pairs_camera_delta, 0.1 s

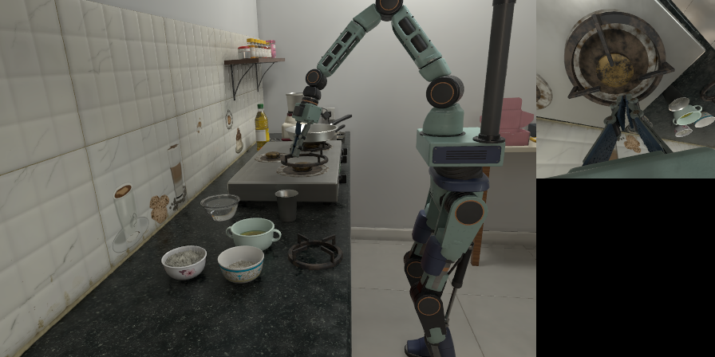R 103 -102 1419, -28 96 6, 55 21 -81, 4. Base. Camera 501, -6 -95 -29

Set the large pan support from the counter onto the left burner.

position x=-3 y=+5 z=+3 rotation rx=+0.1 ry=+0.0 rz=-0.1 grip=-4
